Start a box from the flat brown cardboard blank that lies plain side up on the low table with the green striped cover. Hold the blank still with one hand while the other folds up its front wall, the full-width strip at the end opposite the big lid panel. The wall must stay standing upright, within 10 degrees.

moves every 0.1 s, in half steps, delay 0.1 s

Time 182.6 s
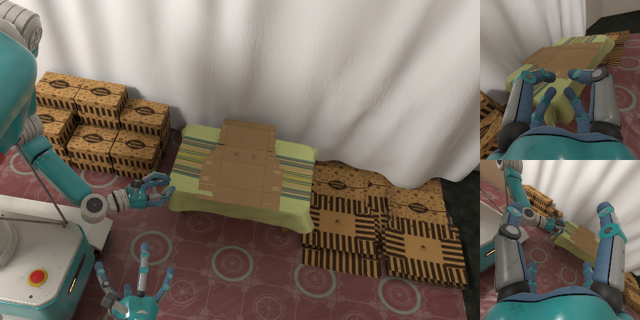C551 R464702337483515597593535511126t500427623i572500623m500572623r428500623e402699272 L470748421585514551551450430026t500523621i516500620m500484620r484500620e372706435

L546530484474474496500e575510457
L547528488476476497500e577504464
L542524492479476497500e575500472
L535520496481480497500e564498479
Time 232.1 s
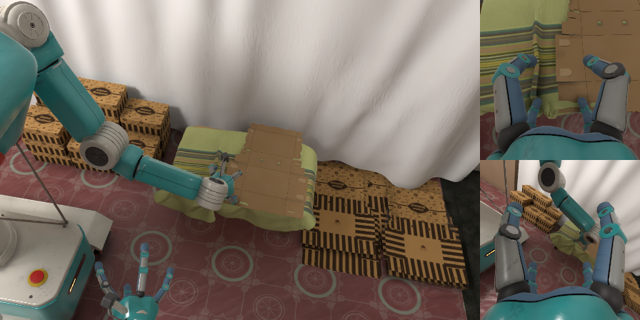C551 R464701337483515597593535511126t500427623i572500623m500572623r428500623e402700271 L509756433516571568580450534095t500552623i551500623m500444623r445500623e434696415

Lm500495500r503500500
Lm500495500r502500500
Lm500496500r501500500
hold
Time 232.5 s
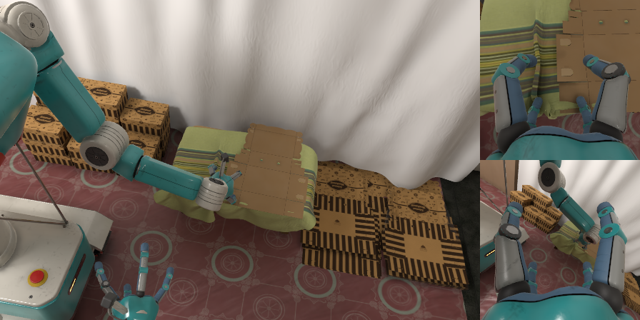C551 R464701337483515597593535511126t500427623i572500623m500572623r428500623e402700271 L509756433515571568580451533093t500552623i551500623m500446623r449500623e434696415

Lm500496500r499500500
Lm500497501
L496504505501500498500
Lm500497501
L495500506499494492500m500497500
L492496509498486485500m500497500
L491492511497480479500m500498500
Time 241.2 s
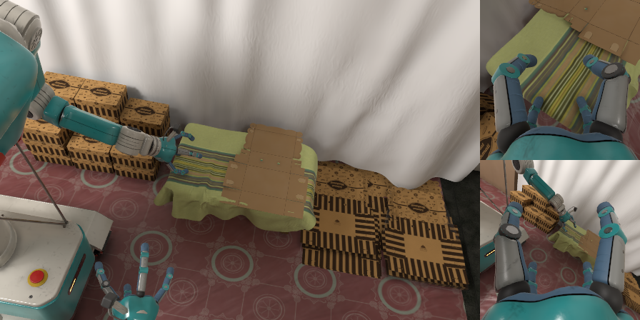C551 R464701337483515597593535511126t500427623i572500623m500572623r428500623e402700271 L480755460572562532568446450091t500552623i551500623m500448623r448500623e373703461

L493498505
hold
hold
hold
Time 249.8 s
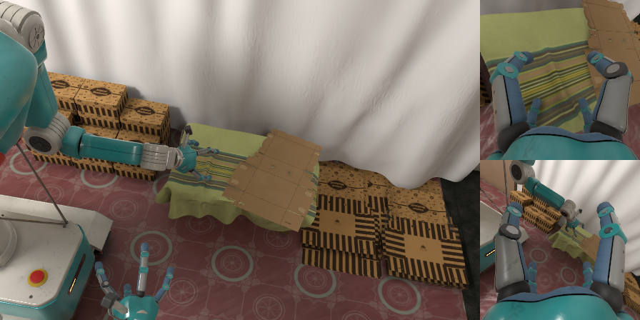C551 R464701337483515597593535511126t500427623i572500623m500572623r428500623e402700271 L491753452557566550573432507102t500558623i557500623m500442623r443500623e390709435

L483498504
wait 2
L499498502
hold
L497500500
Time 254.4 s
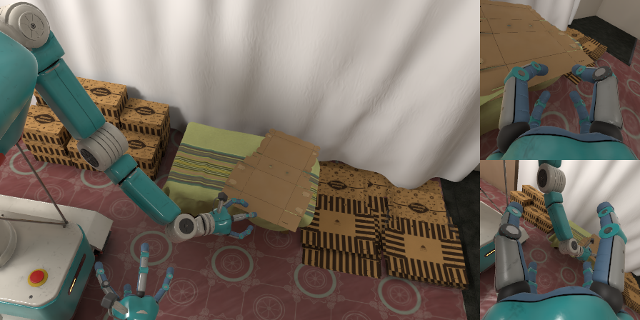C551 R464701337483515597593535511126t500427623i572500623m500572623r428500623e402700271 L527760407584534542548418469052t500533623i533500623m500467623r467500623e433697415

L518512537t500488500i488500500m500512500r512500500
L515506532t500493500i493500500m500507500r507500500
L509498524t500491497i486500495m500514495r514500495
L505488512t500497500i496500500m500504500r504500500
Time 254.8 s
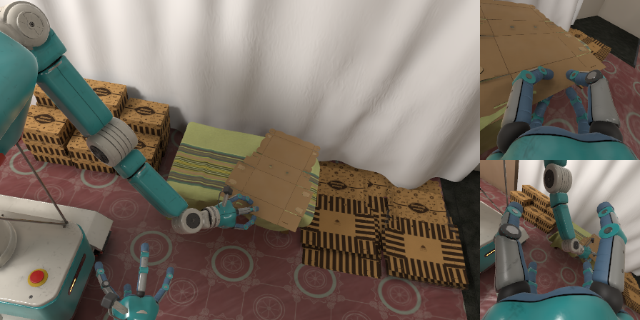C551 R464701337483515597593535511126t500427623i572500623m500572623r428500623e402700271 L531762414584534542548418469030t500521623i522500623m500478623r478500623e439694416

L502484507t500492496i489500495m500511495r512500495
L500480503t500485493i480500489m500520489r520500489
L499480504t500502501i503500501m500498501r498500501
L500482506r492500504
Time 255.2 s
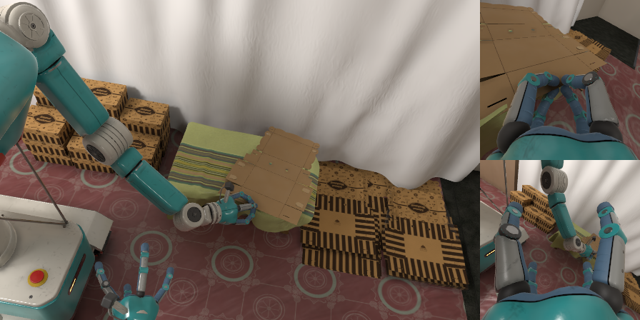C551 R464701337483515597593535511126t500427623i572500623m500572623r428500623e402700271 L531760416584534542549418469004t500509618i508500617m500492617r492500617e435697419

Li513500507m500487507r488500506
Li506500503m500493503r494500503
Lm500498501
hold
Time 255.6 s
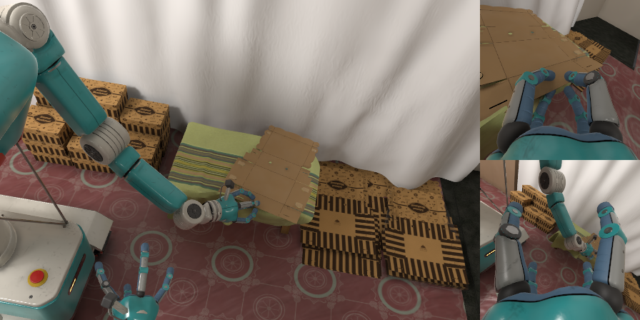C551 R464701337483515597593535511126t500427623i572500623m500572623r428500623e402700271 L531758416584534542549418469025t500519623i519500624m500480624r482500623e433699421

hold
hold
hold
hold
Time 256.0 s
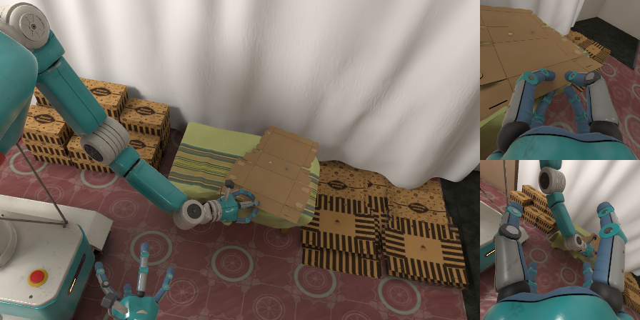C551 R464701337483515597593535511126t500427623i572500623m500572623r428500623e402700271 L531758416584534542549418469025t500519623i519500623m500481624r481500623e433699421

hold
hold
hold
hold
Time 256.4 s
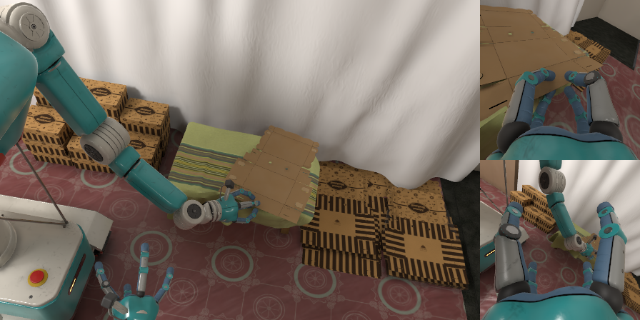C551 R464701337483515597593535511126t500427623i572500623m500572623r428500623e402700271 L531758416584534542549418469025t500519623i519500623m500481624r481500623e433699421

hold
hold
hold
hold
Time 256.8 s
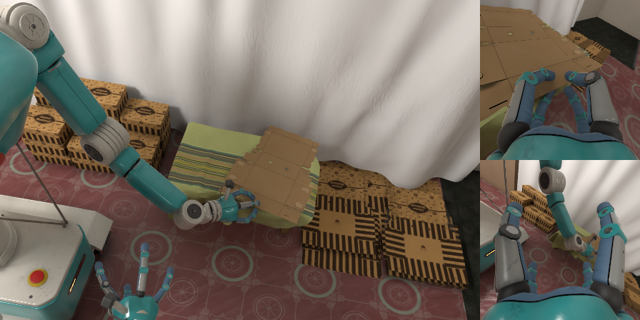C551 R464701337483515597593535511126t500427623i572500623m500572623r428500623e402700271 L531758416584534542549418469025t500519623i519500623m500481624r481500623e433699421

hold
hold
hold
hold
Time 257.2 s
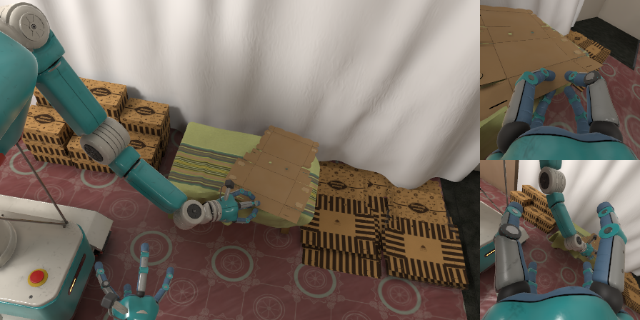C551 R464701337483515597593535511126t500427623i572500623m500572623r428500623e402700271 L531758416584534542549418469025t500519623i519500623m500481624r481500623e433699421

hold
hold
hold
L498496493507508504500
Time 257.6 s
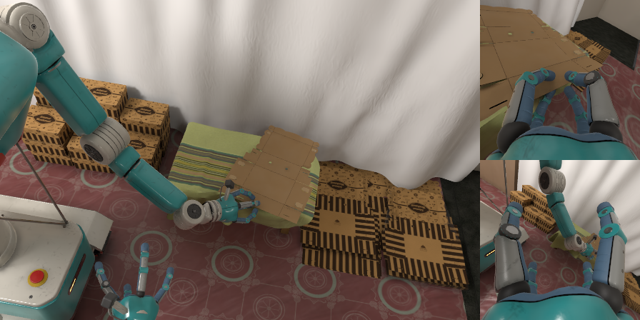C551 R464701337483515597593535511126t500427623i572500623m500572623r428500623e402700271 L531758416584534542549418469025t500519623i519500623m500481624r481500623e433699421

L495498485513516509500
L493502481518520513500
L494508479521522513500
L496518483519522512500
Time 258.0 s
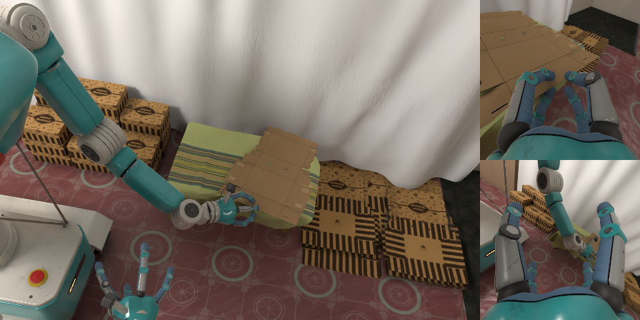C551 R464701337483515597593535511126t500427623i572500623m500572623r428500623e402700271 L531759412586536535550426454025t500519623i519500623m500481624r481500623e430700421

L499526492516522512500
L507524498512514508500
L512518505
L521506513
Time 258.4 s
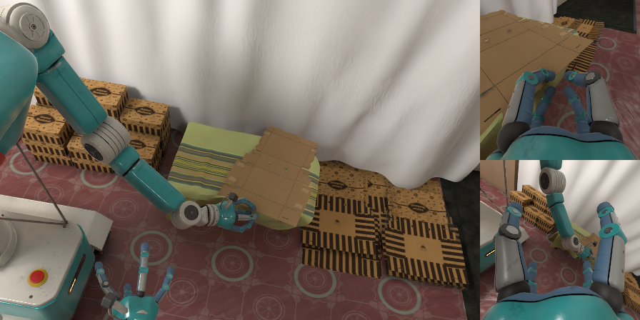C551 R464701337483515597593535511126t500427623i572500623m500572623r428500623e402700271 L531765411588539528548435441025t500519623i519500623m500481623r481500623e433699422

L525500517
L518496510
L506496505
L499496502
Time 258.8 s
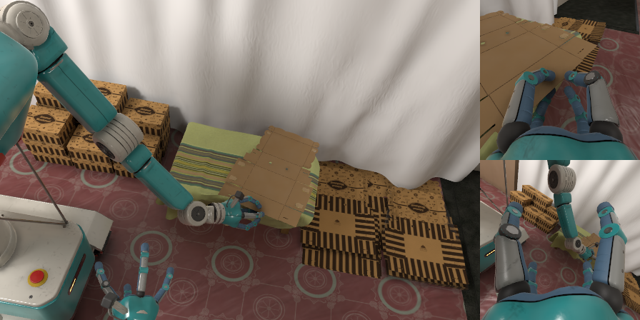C551 R464701337483515597593535511126t500427623i572500623m500572623r428500623e402700271 L535765413588539528548435441025t500519623i519500623m500481623r481500623e442692418

hold
hold
hold
hold
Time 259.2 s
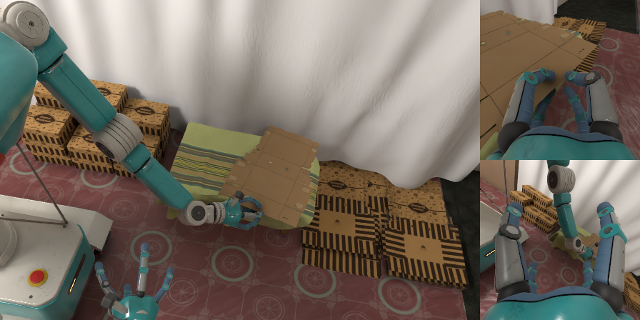C551 R464702337483515597593535511126t500427623i572500623m500572623r428500623e402700271 L535765413588539528548435441025t500519623i519500623m500481623r481500623e441693419

hold
hold
hold
hold
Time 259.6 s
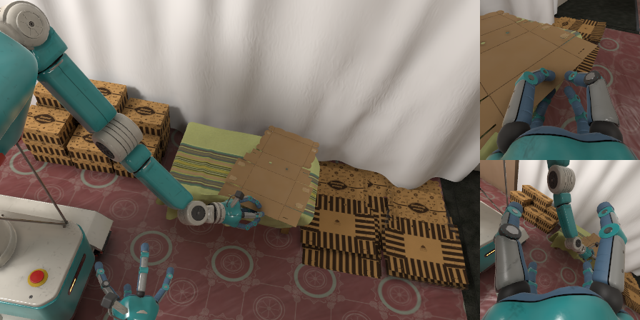C551 R464701337483515597593535511126t500427623i572500623m500572623r428500623e402700271 L535765413588539528548435441025t500519623i519500623m500481623r481500623e441693419

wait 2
L500488500498498499500
L502476504498494499500
L504472511497490497500
L504472514495488496500
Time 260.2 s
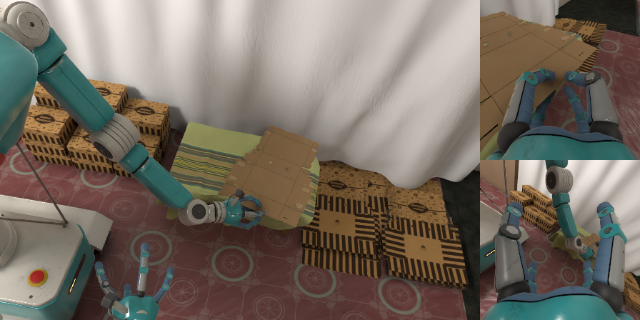C551 R464701337483515597593535511126t500427623i572500623m500572623r428500623e402700271 L535763414587539530549434442025t500519623i519500623m500481623r481500623e439695421

L504476517495486496500
L506480521498488496500
L502490515500492497500
L500494506
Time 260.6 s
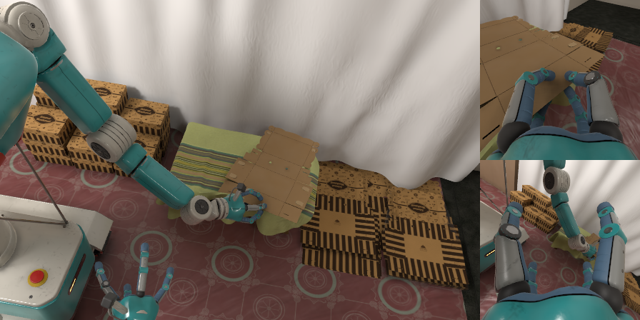C551 R464701337483515597593535511126t500427623i572500623m500572623r428500623e402700271 L536759417585538537552432449023t500519623i519500623m500483623r481500623e437696421

Lm500498500
L500496500
hold
hold
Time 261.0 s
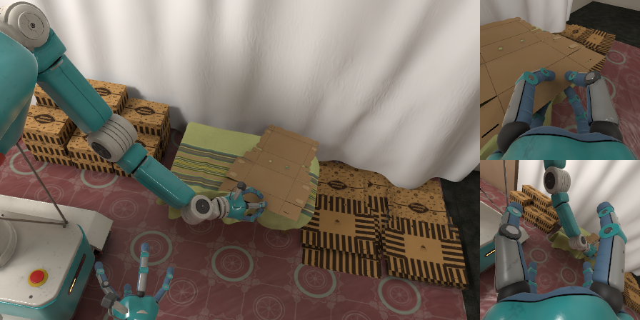C551 R464702337483515597593535511126t500427623i572500623m500572623r428500623e402700271 L537759418585537538553431450024t500519623i519500623m500482623r481500623e438696421

hold
Lm500499501
hold
hold
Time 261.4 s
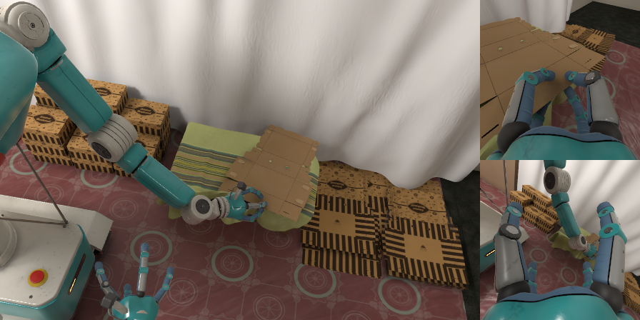C551 R464701337483515597593535511126t500427623i572500623m500572623r428500623e402700271 L537759418585537538553431450024t500519623i519500623m500481623r481500623e438696421

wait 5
Lt500495500i494500500m500505500r506500500
L500498503m500506500
Lt500495500r506500500
L502496501t500495500i494500499m500506499r506500499
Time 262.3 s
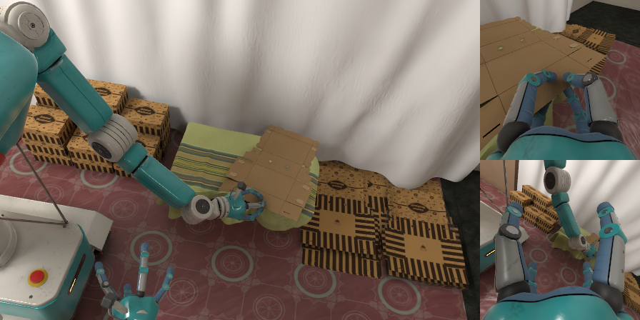C551 R464702337483515597593535511126t500427623i572500623m500572623r428500623e402700271 L537759418585537538553431450017t500515623i515500624m500485624r485500624e438696421

L502498501t500495500i494500499m500506499r506500499
Lt500495500i494500500m500506500r506500500
Lt500495500i495500500m500505500r505500500
L499498502t500500499i495500500m500506500r505500500
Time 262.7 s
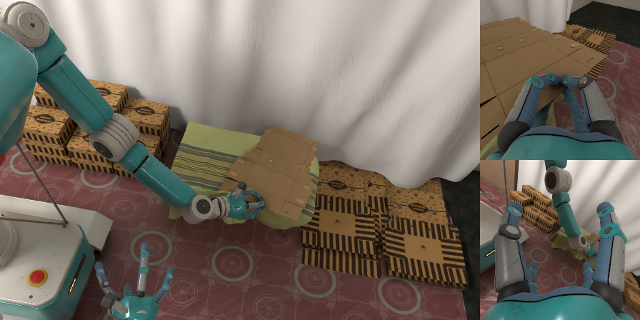C551 R464701337483515597593535511126t500427623i572500623m500572623r428500623e402700271 L537759418585537538553431450007t500510623i509500623m500489624r491500624e439695421

L499498507498504499500t500501500i499500500m500508499r501500500
L499496510497506497500m500509500r501500499
L500494516498510496500m500511500e484516534
L500492518497512495500t500495497i490500495m500516495r509500495e480518544
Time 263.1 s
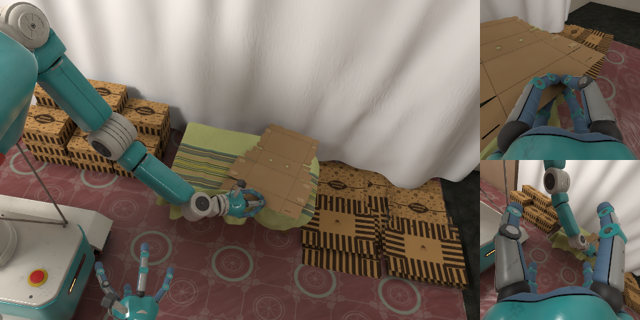C551 R464701337483515597593535511126t500427623i572500623m500572623r428500623e402700271 L537759419586537535550430449006t500511624i510500625m500492627r492500624e437697423

L497492524495514493500t500487493i479500488m500522484r520500488e476518545
L499492523495516493500t500481488i471500479m500530473r528500480
L498492520497514495500t500480486i469500474m500533468r531500475
L498494514498510496500m500533470
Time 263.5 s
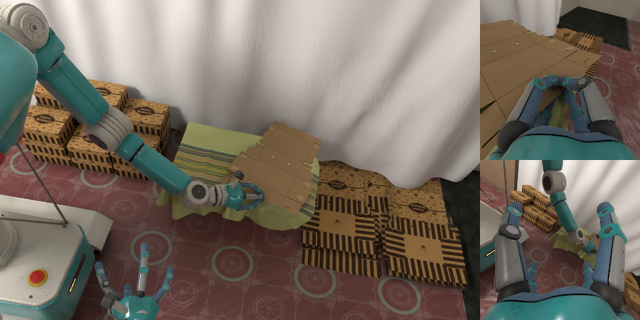C551 R464701337483515597593535511126t500427623i572500623m500572623r428500623e402699271 L537758424591533524541426446000t500507622i506500623m500495625r495500623e432700432

L498496509500506497500i470500475
hold
L500496500
hold
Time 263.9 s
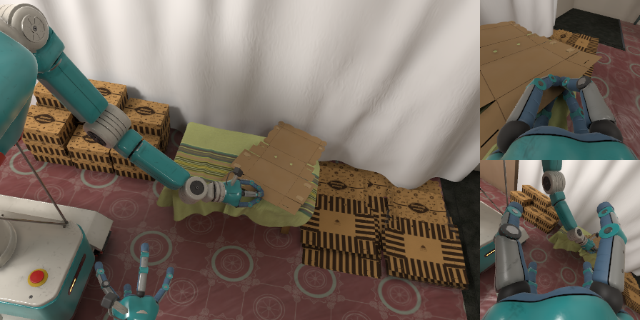C551 R464702337483515597593535511126t500427623i572500623m500572623r428500623e402700271 L537758426592532521538426445000t500506621i506500623m500495625r495500623e431701436

hold
hold
hold
hold
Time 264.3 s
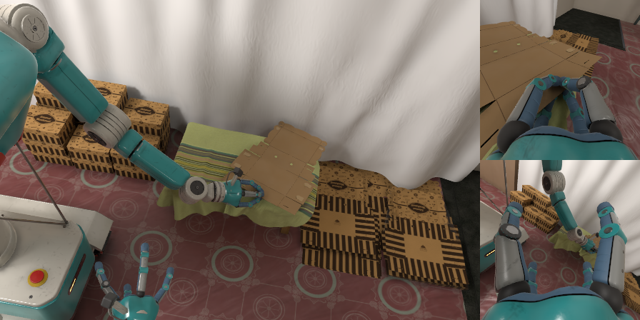C551 R464702337483515597593535511126t500427623i572500623m500572623r428500623e402700271 L537758426592532521538426445000t500506621i506500623m500495625r495500623e431701436

hold
hold
hold
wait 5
L517498496
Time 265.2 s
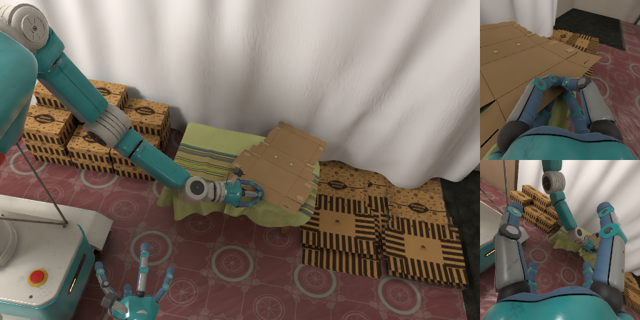C551 R464701337483515597593535511126t500427623i572500623m500572623r428500623e402700271 L537758426592532521538426445000t500506621i506500623m500495625r495500623e431701436

L535498493
L542496492
L539496492
L532492496
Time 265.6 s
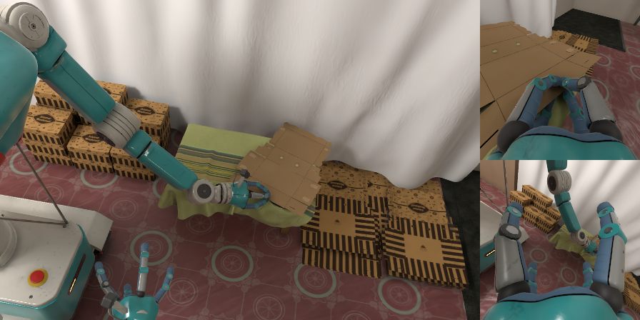C551 R464701337483515597593535511126t500427623i572500623m500572623r428500623e402700271 L543758424592532521538426445000t500506621i506500623m500495625r495500623e440696432

L517492502
L503496503
hold
hold
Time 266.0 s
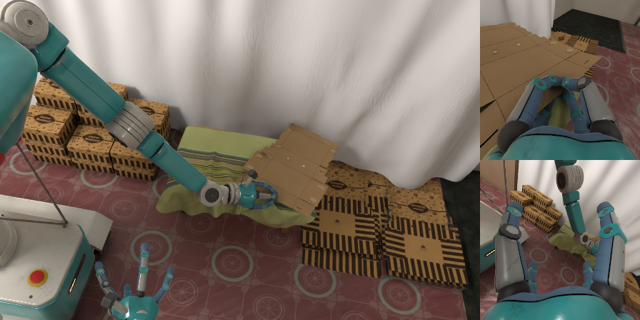C551 R464702337483515597593535511126t500427623i572500623m500572623r428500623e402700271 L547758424592532521538426445000t500506621i506500623m500495625r495500623e448689425

hold
hold
hold
hold
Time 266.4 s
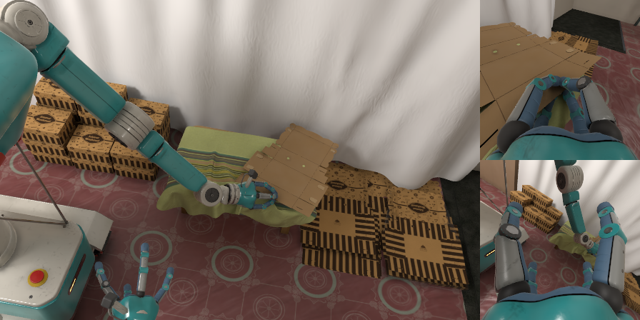C551 R464702337483515597593535511126t500427623i572500623m500572623r428500623e402700271 L547758424592532521538426445000t500506621i506500623m500495625r495500623e448689425

hold
hold
hold
hold
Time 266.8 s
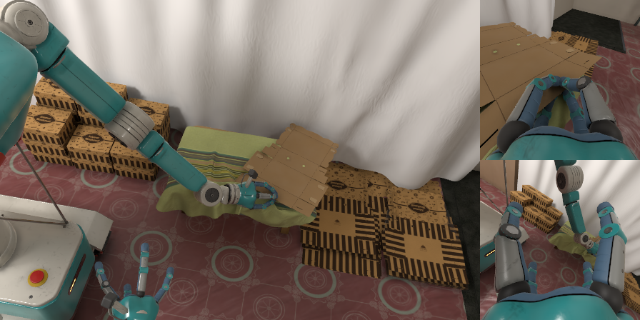C551 R464701337483515597593535511126t500427623i572500623m500572623r428500623e402700271 L547758424592532521538426445000t500506621i506500623m500495625r495500623e448689425

hold
hold
hold
hold
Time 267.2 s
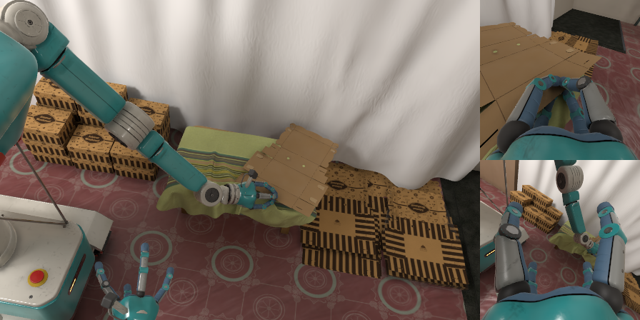C551 R464701337483515597593535511126t500427623i572500623m500572623r428500623e402700271 L547758424592532521538426445000t500506621i506500623m500495625r495500623e448689425

hold
hold
hold
hold
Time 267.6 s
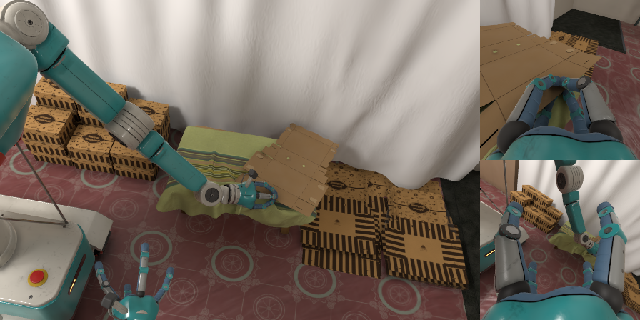C551 R464701337483515597593535511126t500427623i572500623m500572623r428500623e402700271 L547758424592532521538426445000t500506621i506500623m500495625r495500623e448689425

hold
hold
hold
L489498488
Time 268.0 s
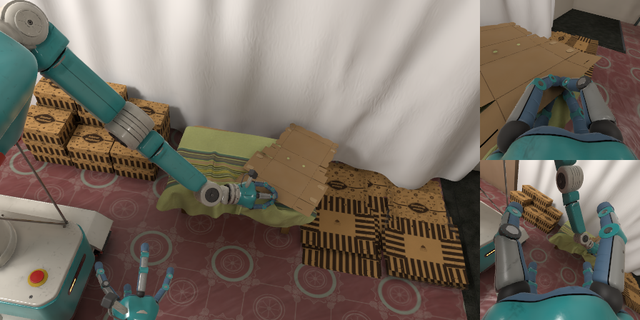C551 R464701337483515597593535511126t500427623i572500623m500572623r428500623e402700271 L547758424592532521538426445000t500506621i506500623m500495625r495500623e448689425

L477498477
L464502468
L457504465498498499500
L454510465
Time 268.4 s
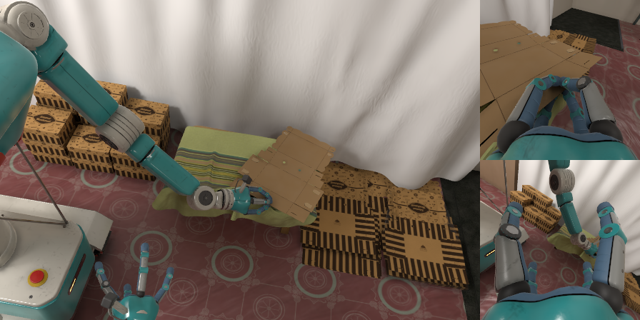C551 R464702337483515597593535511126t500427623i572500623m500572623r428500623e402700271 L542759419592532521538426445000t500506621i506500623m500495625r495500623e441695428

L458516472500498500500
L472518481
L484516491
L493508496
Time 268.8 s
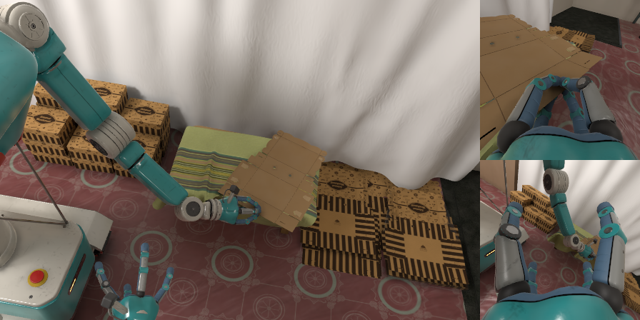C551 R464701337483515597593535511126t500427623i572500623m500572623r428500623e402700271 L535762413592532522539425446000t500506621i506500623m500495625r495500623e435698425

Lt500481485i467500471m500535466r533500471
Lt500478483i464500466m500538461r535500467
Lt500476480i462500461m500540456r537500462
hold
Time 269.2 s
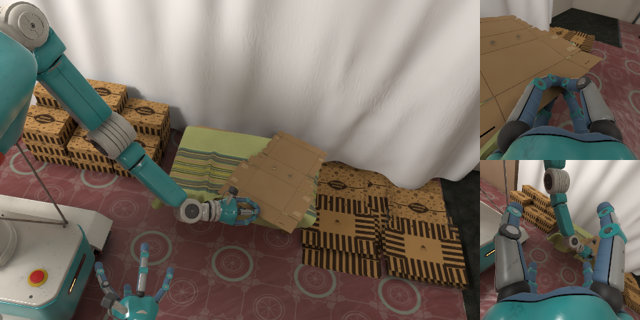C551 R464702337483515597593535511126t500427623i572500623m500572623r428500623e402699271 L534763413592531522538426445000t500505621i507500623m500495625r495500623e436697424

hold
hold
hold
hold
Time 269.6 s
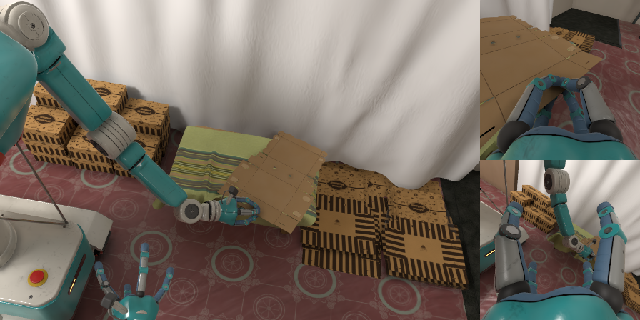C551 R464702337483515597593535511126t500427623i572500623m500572623r428500623e402700271 L534763413592531522538426445000t500505621i507500623m500495625r495500622e436697424

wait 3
L496504499t500487491i477500484m500525482r522500484
L496506499t500499500i499500500m500501500r501500500
L496506499t500502500i501500500m500498499r499500500
L495504496t500503500i502500500m500497499r498500500
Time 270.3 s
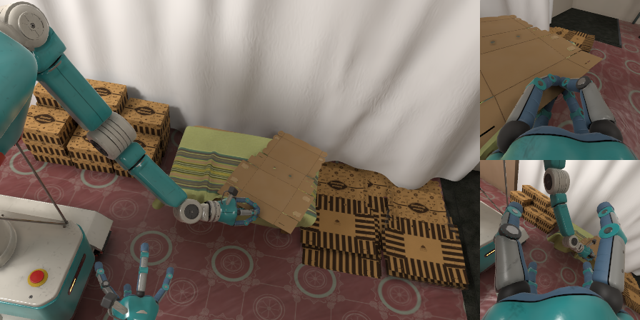C551 R464701337483515597593535511126t500427623i572500623m500572623r428500623e402700271 L534763413592531522538426445000t500506621i507500624m500494626r494500623e437697424

L491500486t500503499i503500499m500497498r498500499
L484496476t500508500i508500499m500490499r492500499
L472490468t500518501i519500498m500482498r481500498
L459484464t500520502i523500499m500480500r476500499
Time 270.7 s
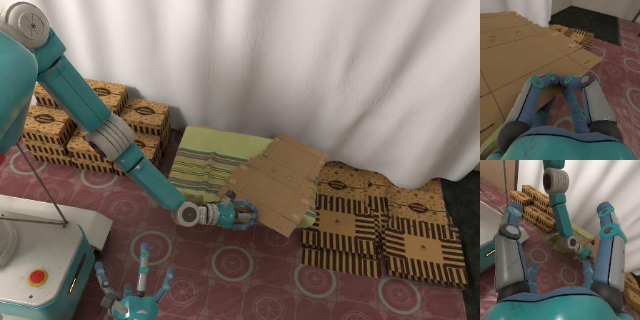C551 R464701337483515597593535511126t500427623i572500623m500572623r428500623e402700271 L532764410592532522539426446008t500511621i511500623m500490624r490500623e435698422

L442476473t500514501i516500500m500485499r483500500e421538521
L430466486t500506501i507500501r492500501e406540529
L426462496e401534528
L431460506
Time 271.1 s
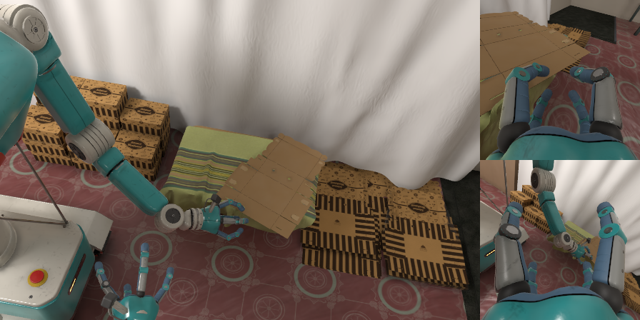C551 R464701337483515597593535511126t500427623i572500623m500572623r428500623e402699271 L520760404592533522539426446044t500529623i530500623m500472623r470500622e418705426

L454470507
L482484503
hold
L500498500
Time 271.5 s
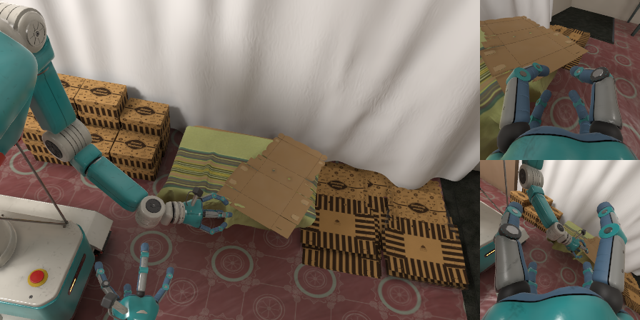C551 R464701337483515597593535511126t500427623i572500623m500572623r428500623e402700271 L510755405592532522539426446046t500529623i530500623m500470623r470500623e405709429

hold
hold
hold
hold
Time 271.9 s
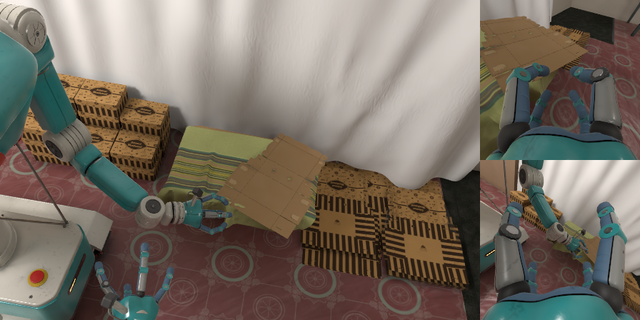C551 R464701337483515597593535511126t500427623i572500623m500572623r428500623e402700271 L510755405592532522539426446046t500529623i530500623m500470623r470500623e405709429

hold
hold
hold
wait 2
L527520500512504505500t500495500i495500500m500508500r508500500
